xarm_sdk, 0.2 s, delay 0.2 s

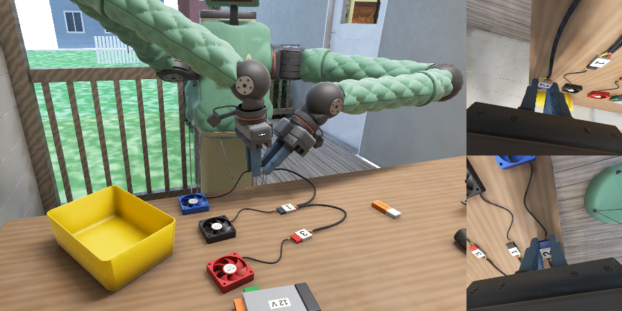R 713 -41 69, -2 9 -100, -98 -18 0, 20. L 707 -11 72, 12 -67 -73, 98 18 0, 23. Camera 1375 -193 390, -91 14 -39, 14 99 2
right.set_servo_cartesian([712.9, -41.4, 69.0, -180.0, 5.2, -79.7])
right.set_gripper_position(153)
left.set_servo_cartesian([707.4, -11.4, 72.0, 179.9, 43.3, 100.3])
left.set_gripper_position(176)

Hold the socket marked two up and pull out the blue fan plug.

right.set_servo_cartesian([715.8, -54.0, 67.8, -179.7, 4.0, -79.7])
right.set_gripper_position(0)
left.set_servo_cartesian([707.1, -10.7, 71.7, 180.2, 42.4, 100.5])
left.set_gripper_position(0)
